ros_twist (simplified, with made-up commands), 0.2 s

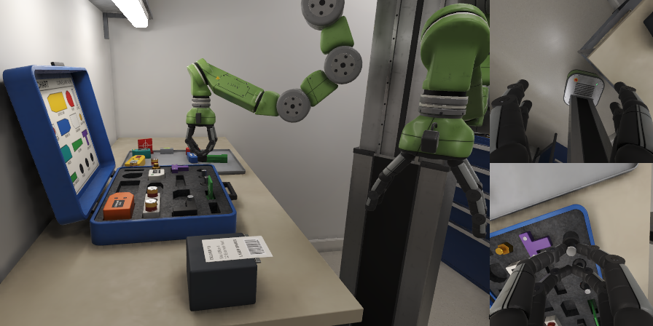R 275 -497 969, 0 -1 -100, -69 72 0, 10, tips 19 -13 146, 18 13 147, -18 6 144, -18 -6 144. L 370 230 1026, 0 0 -100, 19 -98 0, 126, tips 18 74 147, 18 -74 147, -18 -74 147, -18 74 147. Base. Camera 907 395 1225, -66 -71 -26, -74 68 3

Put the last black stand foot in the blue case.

right_twist: {linear: {x: 0.011, y: 0.012, z: -0.056}, angular: {x: 0.00, y: -0.02, z: 0.02}}
right_gripper: {position: 0.000}
right_thumb: {thumb_x: 0.000, thumb_y: 0.000, thumb_z: 0.000}
right_index: {index_x: 0.000, index_y: 0.000, index_z: 0.000}
right_middle: {middle_x: 0.000, middle_y: 0.000, middle_z: 0.000}
right_ring: {ring_x: 0.000, ring_y: 0.000, ring_z: 0.000}
left_twist: {linear: {x: 0.000, y: 0.000, z: 0.000}, angular: {x: 0.00, y: 0.00, z: 0.00}}
left_gripper: {position: 0.126}
left_thumb: {thumb_x: 0.000, thumb_y: 0.000, thumb_z: 0.000}
left_index: {index_x: 0.000, index_y: 0.000, index_z: 0.000}
left_middle: {middle_x: 0.000, middle_y: 0.000, middle_z: 0.000}
left_ring: {ring_x: 0.000, ring_y: 0.000, ring_z: 0.000}
cmd_vel: {linear: {x: 0.000, y: 0.000}, angular: {z: 0.00}}
